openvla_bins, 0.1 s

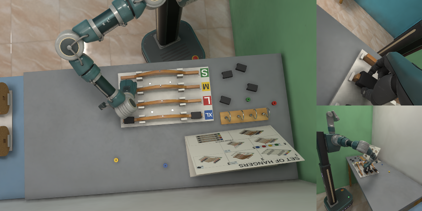R -149 -67 1318, 3 13 99, -8 -99 13, 13, tips 15 29 123, 15 68 125, 7 45 63, -10 43 56, -22 42 51. Base. Camera 2119, -1 -13 -99

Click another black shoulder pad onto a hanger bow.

129 128 126 128 128 124 0 128 128 128 128 128 128 128 128 128 128 128 128 128 128 128 128 128 128
